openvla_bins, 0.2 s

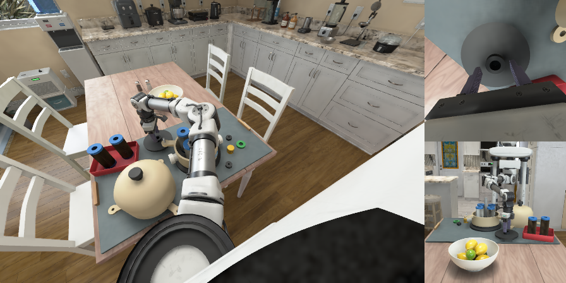R -317 -34 801, 0 65 76, 11 76 -64, 62. Base. Head -27 49. Camera 652, 0 -66 -75

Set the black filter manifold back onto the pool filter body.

129 133 133 128 128 128 143 128 128 128 128 128
